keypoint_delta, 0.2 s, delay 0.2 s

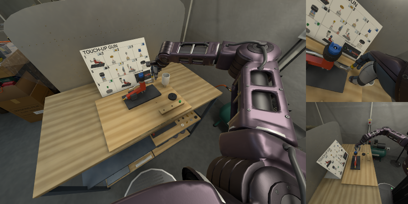R 9 363 499, -5 100 -1, -28 0 96, 28, tips 13 19 105, 19 59 106, 5 60 105, -8 34 55, -18 33 50. Base. Camera 1381, 0 77 64, 100 0 0

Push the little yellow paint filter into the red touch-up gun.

R501517500501499496499499504t500500500i501501500m500500500r500500500l500500500 B500500500
